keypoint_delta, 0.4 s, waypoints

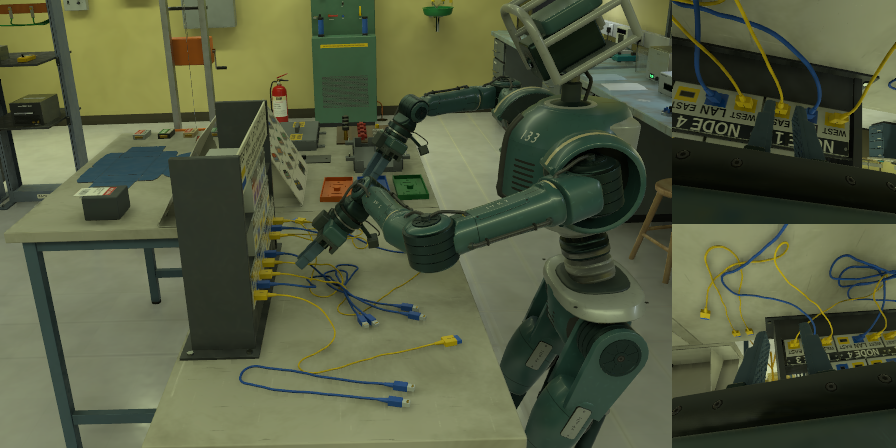R 71 559 1756, -56 82 -14, 25 1 -97, 35. L -92 621 1372, -70 71 5, -8 -1 -100, 21. Base. Camera 1615, -1 37 93, 100 3 0

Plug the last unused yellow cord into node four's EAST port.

R500500500 L571532428524514582557514561 B500500500
